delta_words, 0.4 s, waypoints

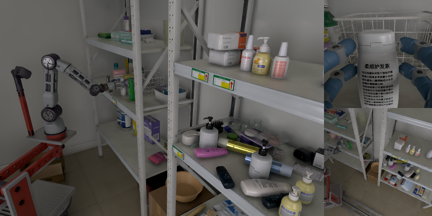R -337 513 1827, 74 -7 67, 67 1 -74, 49, tips 19 -33 145, 18 32 146, -18 35 146, -18 -36 146. Base. Camera 627, 0 38 93, 100 0 0

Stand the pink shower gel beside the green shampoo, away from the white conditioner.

R left 46 up 58 near 141 tipnear 12 cw 9 tipleft 18 open 24t500488501i500513501m500509500r500491501 B500500500
